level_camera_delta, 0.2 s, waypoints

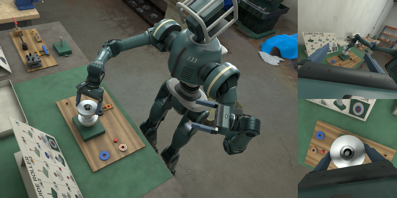R -164 923 774, -14 92 -35, -93 0 37, 99. L 294 672 592, -96 7 26, 25 -6 97, 110. Base. Camera 1095, 11 72 69, 99 -15 0

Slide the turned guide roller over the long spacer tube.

R500512501500500500490 L501500500500500500500
